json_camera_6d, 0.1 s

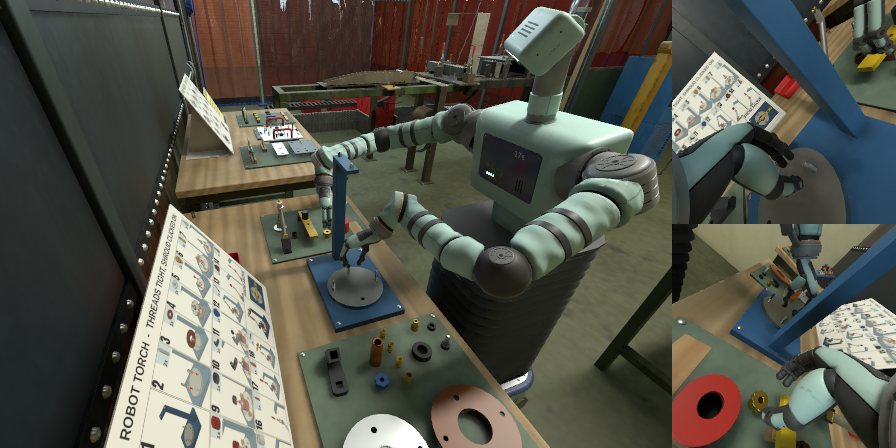R -29 -10 1035, -1 84 54, -1 54 -84, 37, tips 13 14 104, 20 64 105, 5 64 105. L 48 105 854, -11 84 53, 97 -3 25, 21, tips 12 -23 105, 20 -56 105, 5 -56 105. Base. Camera 624, 1 -84 -55
{"right": {"position": [-0.029, -0.010, 1.035], "rotation": [1.000, 0.013, 0.002, -0.006, 0.542, -0.840], "gripper": 0.037, "thumb": [0.013, 0.014, 0.104], "index": [0.020, 0.064, 0.105], "middle": [0.005, 0.064, 0.105]}, "left": {"position": [0.048, 0.105, 0.854], "rotation": [-0.227, -0.538, 0.812, 0.968, -0.030, 0.251], "gripper": 0.021, "thumb": [0.012, -0.023, 0.105], "index": [0.020, -0.056, 0.105], "middle": [0.005, -0.056, 0.105]}, "base": [0.000, 0.000, 0.000]}

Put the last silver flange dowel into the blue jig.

{"right": {"position": [-0.029, -0.010, 1.035], "rotation": [1.000, 0.014, 0.002, -0.006, 0.543, -0.839], "gripper": 0.037, "thumb": [0.013, 0.015, 0.105], "index": [0.020, 0.064, 0.105], "middle": [0.005, 0.064, 0.105]}, "left": {"position": [0.078, 0.117, 0.824], "rotation": [-0.142, -0.546, 0.826, 0.986, -0.001, 0.168], "gripper": 0.021, "thumb": [0.012, -0.023, 0.105], "index": [0.020, -0.056, 0.105], "middle": [0.005, -0.056, 0.105]}, "base": [0.000, 0.000, 0.000]}
